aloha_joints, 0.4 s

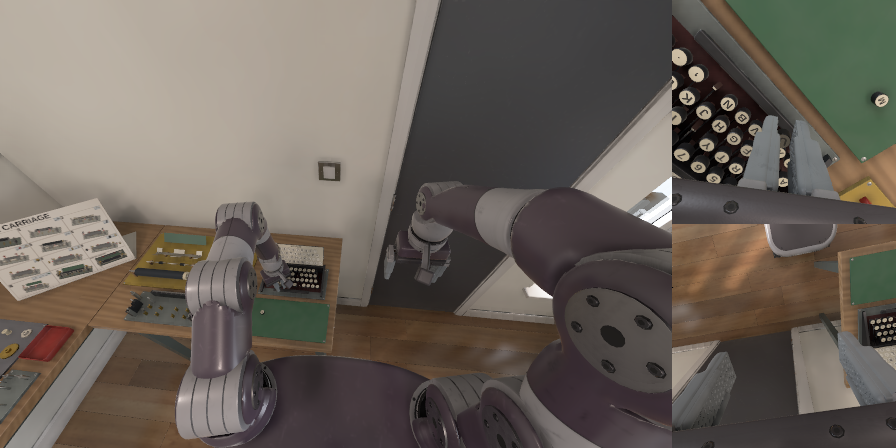R joints -11 -7 11 122 0 55 11, 322 -139 442, 0 0 -100, 0 100 0, 94. L joints 11 61 22 83 -1 14 29, 452 269 63, -1 0 -100, -63 78 1, 14. Torso joints 862. Base. Camera 21 7 929, 67 6 -74, 9 -100 0
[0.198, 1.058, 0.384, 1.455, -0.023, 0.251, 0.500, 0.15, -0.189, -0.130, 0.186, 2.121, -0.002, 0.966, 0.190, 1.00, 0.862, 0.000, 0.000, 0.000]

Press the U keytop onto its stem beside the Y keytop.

[0.063, 1.161, 0.285, 1.270, 0.006, 0.432, 0.072, 0.11, -0.189, -0.132, 0.186, 2.123, 0.000, 0.966, 0.189, 1.00, 0.862, 0.000, 0.000, 0.000]
